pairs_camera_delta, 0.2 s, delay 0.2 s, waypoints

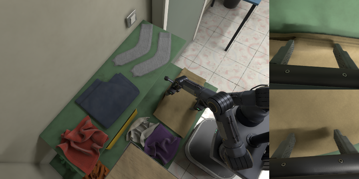R 432 106 1274, -19 19 96, 59 -76 27, 79. L 268 2 1336, -14 23 96, 59 -77 27, 81. Base. Camera 2070, -10 -39 -91

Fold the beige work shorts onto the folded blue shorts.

R: position x=+0 y=+0 z=+1 rotation rx=+0.0 ry=+0.0 rz=-0.1 | L: position x=+1 y=+0 z=+1 rotation rx=+0.2 ry=-0.1 rz=+0.4 | base forward=+0 left=+0 turn_left=+0.0
